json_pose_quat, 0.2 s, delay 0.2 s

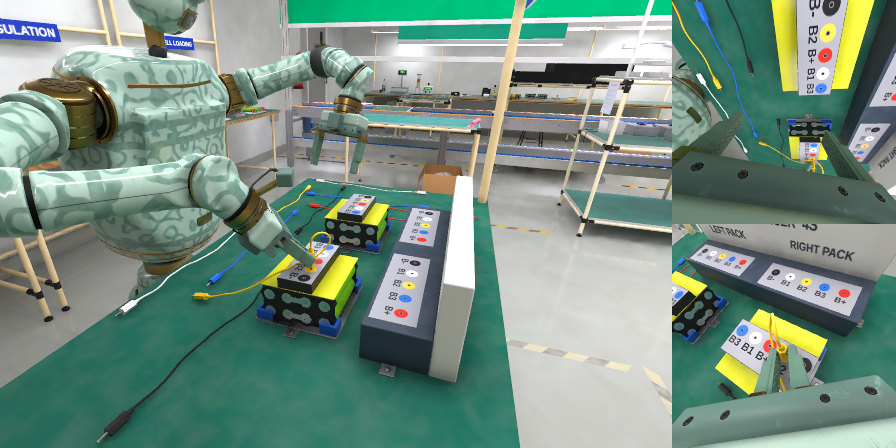R 530 -198 124, 54 44 -72, 65 -76 1, 13. L 475 104 211, -12 -34 -93, 95 -32 -1, 110. Base. Camera 752 -695 431, -29 86 -41, 95 32 1
{"right": {"position": [0.530, -0.198, 0.124], "rotation": [0.123, -0.870, -0.322, -0.353], "gripper": 0.013}, "left": {"position": [0.475, 0.104, 0.211], "rotation": [0.104, 0.797, 0.575, -0.152], "gripper": 0.110}, "base": [0.000, 0.000, 0.000]}

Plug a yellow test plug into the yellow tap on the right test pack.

{"right": {"position": [0.530, -0.198, 0.111], "rotation": [0.123, -0.871, -0.322, -0.351], "gripper": 0.000}}
